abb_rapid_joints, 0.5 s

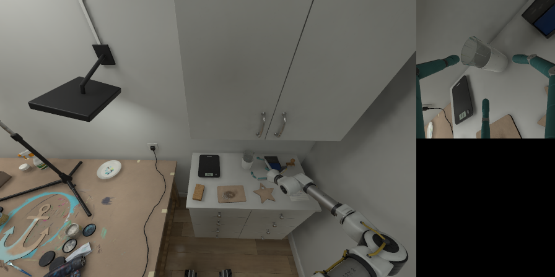R joints 101 72 -119 93 -99 13 12, 707 -354 1029, 81 24 -54, -52 -17 -84, 110, tips 0 -61 200, 54 31 200, -54 31 200. Torso joints 421. Base. Head 0 45. Camera 65 -12 1949, 71 1 -71, 0 -100 -1
MoveAbsJ [100.9,71.8,-119.3,92.6,-98.8,13.4,11.6], vmax, fine, tool0;
g_MoveTo 110.4;
Set_thumb [0.0,-60.8,199.7];
Set_index [53.6,30.8,199.8];
Set_middle [-53.9,31.2,199.7];
Set_torso [420.8];
Set_base [0.0,0.0,0.0];
Set_head [0.1,45.0];

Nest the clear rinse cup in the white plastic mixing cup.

MoveAbsJ [101.0,72.5,-119.2,93.3,-98.4,13.9,10.9], vmax, fine, tool0;
g_MoveTo 110.6;
Set_thumb [0.0,-61.0,199.7];
Set_index [53.8,31.1,199.8];
Set_middle [-53.6,31.1,199.7];
Set_base [0.0,0.1,0.0];
